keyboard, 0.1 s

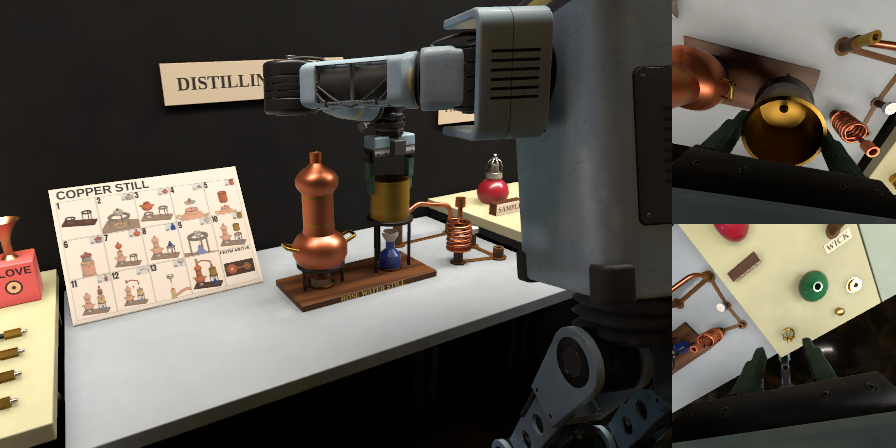R 610 131 1299, 0 100 0, 99 0 13, 50. L 117 292 1163, 0 100 0, 89 0 46, 93. Base. Camera 1257, -1 31 95, 100 4 0

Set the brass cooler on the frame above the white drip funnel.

L> z16
